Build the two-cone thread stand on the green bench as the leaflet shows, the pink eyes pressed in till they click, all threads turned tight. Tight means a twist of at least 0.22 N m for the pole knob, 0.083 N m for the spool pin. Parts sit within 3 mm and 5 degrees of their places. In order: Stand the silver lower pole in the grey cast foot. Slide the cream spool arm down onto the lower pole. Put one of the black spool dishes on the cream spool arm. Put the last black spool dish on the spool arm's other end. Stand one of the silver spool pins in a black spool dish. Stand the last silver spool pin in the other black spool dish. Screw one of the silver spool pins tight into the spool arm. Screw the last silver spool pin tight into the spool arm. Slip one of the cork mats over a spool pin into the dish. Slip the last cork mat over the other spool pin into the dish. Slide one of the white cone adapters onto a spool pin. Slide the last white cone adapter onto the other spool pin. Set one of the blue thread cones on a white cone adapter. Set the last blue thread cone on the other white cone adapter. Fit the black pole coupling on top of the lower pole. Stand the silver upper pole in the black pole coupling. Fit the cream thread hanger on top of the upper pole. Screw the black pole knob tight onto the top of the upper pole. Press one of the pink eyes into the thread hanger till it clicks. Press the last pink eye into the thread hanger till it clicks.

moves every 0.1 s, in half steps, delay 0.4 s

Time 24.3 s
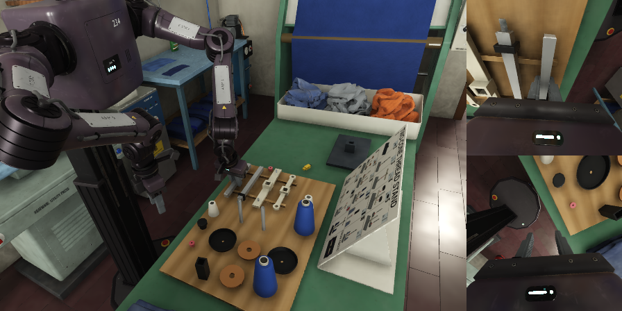C534 R430653413500600500562500421044e420548349 L487684471512597523411500546015e482564507

R501512515 L549434442461470514500
R498504507 L555434435456466514500
L557434434453466511500
L559436436453468506500
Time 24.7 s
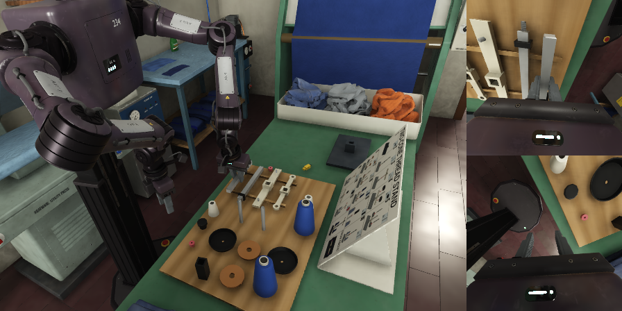C534 R433663423499600500562500421044e430557358 L490675467508598516409501541015e485558512

L558436438453468505500
L553440440453466500500
L544448446454468498500
L524464455456468495500
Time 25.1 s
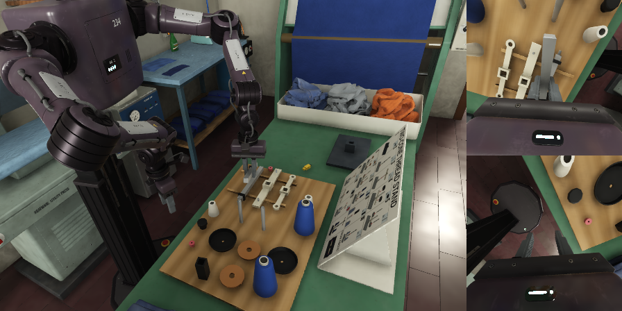C534 R433665425500600500562500421044e431559360 L502661454498599484401501517015e486553526

L508476465455468493500
L499486473455468489500
L494490479457468488500
L491492480458470485500
